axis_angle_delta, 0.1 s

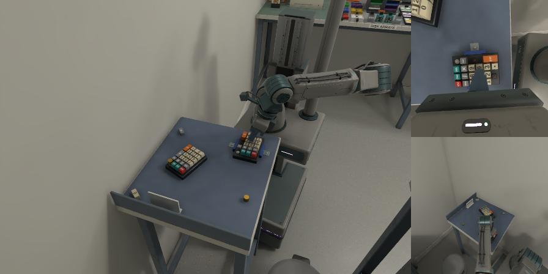R 356 31 904, 4 -30 -95, -99 -15 1, 0. Base. Camera 1063 278 1563, -63 -40 -66, -50 86 -4

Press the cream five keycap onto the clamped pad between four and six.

position: 0.0 0.0 -0.2
base: 0.0 0.0 0.0
